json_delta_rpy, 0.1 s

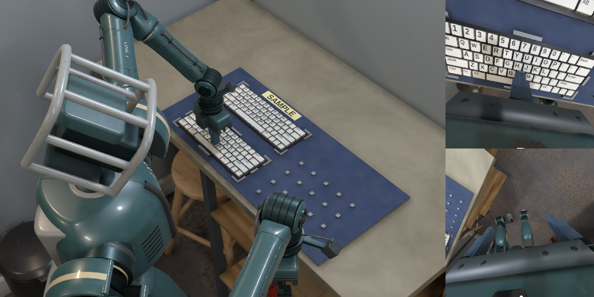R 390 -146 289, 0 0 -100, 0 -100 0, 110. L 207 473 37, 0 0 -100, 65 -76 0, 0. Base. Camera 385 -846 1395, -8 68 -72, 100 4 -7

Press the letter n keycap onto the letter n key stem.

{"left": {"position": {"x": -0.7, "y": -0.7, "z": -3.0}}}
